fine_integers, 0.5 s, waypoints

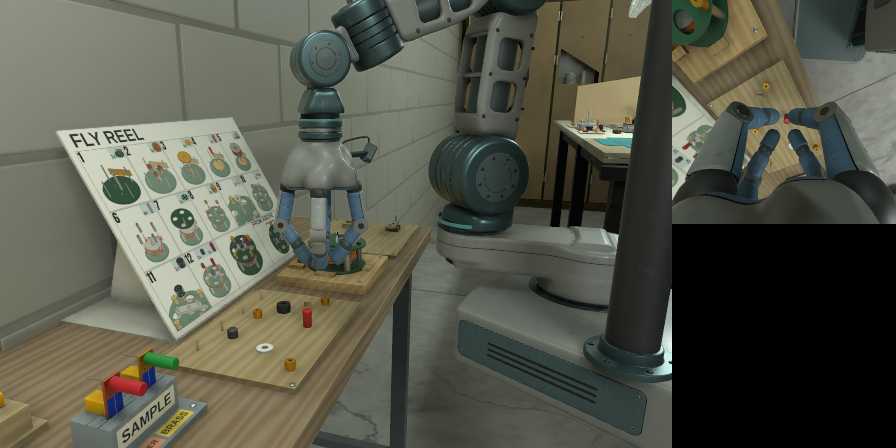R 305 298 102, 0 0 -100, -75 67 0, 24, tips 0 -21 157, 21 0 158, 0 21 157, -21 0 157. Base. Camera -233 713 317, 75 -62 -25, -64 -77 -1
30502,29764,10166,-12828,28649,-46,2351,0,-2129,15742,2098,0,15752,0,2122,15728,-2136,0,15729,0,0,0

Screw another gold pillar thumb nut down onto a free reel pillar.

22846,39947,8185,-13014,28584,-38,2403,0,-2187,15687,2139,0,15768,0,2164,15745,-2194,0,15752,1,1,5
